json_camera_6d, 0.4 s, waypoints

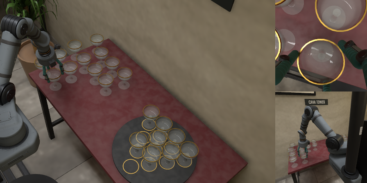R -490 -102 1787, -1 54 84, 99 -13 10, 90. Base. Camera 1416, 8 -66 -75
{"arm": {"position": [-0.490, -0.102, 1.787], "rotation": [-0.163, -0.834, 0.528, 0.987, -0.130, 0.099], "gripper": 0.090}, "base": [0.000, 0.000, 0.000]}

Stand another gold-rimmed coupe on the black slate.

{"arm": {"position": [-0.485, -0.116, 1.767], "rotation": [-0.163, -0.835, 0.526, 0.987, -0.130, 0.100], "gripper": 0.077}, "base": [0.000, 0.000, 0.000]}
